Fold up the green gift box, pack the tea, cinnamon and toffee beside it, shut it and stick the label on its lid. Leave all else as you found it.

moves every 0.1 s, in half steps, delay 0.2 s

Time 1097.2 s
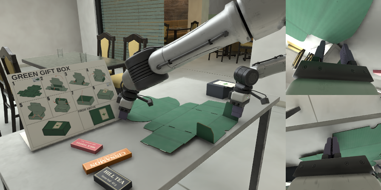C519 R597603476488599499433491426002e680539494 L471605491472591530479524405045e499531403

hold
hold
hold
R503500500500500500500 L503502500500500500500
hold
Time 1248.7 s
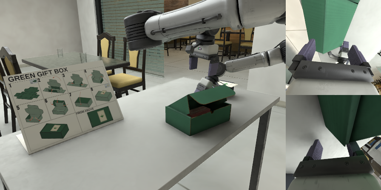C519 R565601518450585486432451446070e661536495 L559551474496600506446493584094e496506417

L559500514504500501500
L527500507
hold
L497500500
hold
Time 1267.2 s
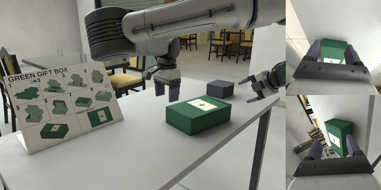C519 R599573468456557569531582452070e690559475 L516568445500600500447500585070e479505374

hold
hold
hold
hold
hold
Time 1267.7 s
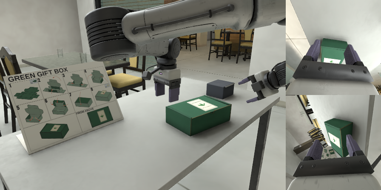C519 R599573468456557569531582452070e690559475 L516568445500600500447500585070e479505374

done
